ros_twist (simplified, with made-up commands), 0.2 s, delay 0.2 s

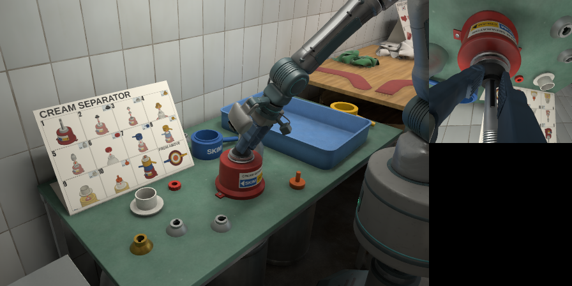R 470 325 146, 44 12 -89, 16 97 21, 28. Base. Camera 36 1102 637, 50 -73 -47, -83 -56 0

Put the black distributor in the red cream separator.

twist: {linear: {x: 0.000, y: 0.000, z: 0.000}, angular: {x: 0.00, y: 0.00, z: 0.00}}
gripper: {position: 0.046}
cmd_vel: {linear: {x: 0.000, y: 0.000}, angular: {z: 0.00}}
